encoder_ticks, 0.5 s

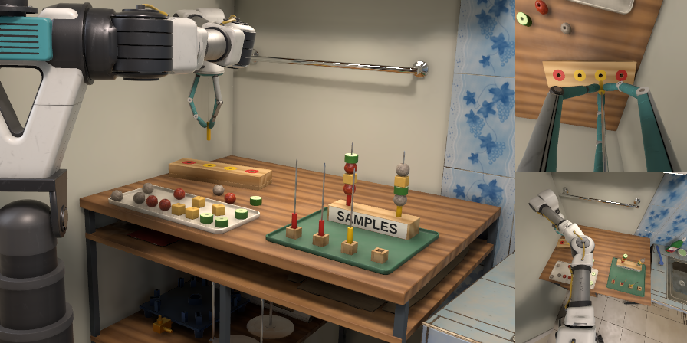R joints 90 30 -78 54 81 -97 -8, 754 -318 165, 0 0 -100, 85 53 0, 7, tips 0 -9 198, 9 6 199, -9 5 199. Torso joints 326. Base. Camera -1043 -327 501, 96 -7 -26, -7 -100 2
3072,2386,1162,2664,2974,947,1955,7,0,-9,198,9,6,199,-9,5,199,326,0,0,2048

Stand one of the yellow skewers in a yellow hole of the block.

3011,2379,1162,2644,2949,1006,1942,0,0,-3,196,1,1,195,0,0,195,326,0,0,2048
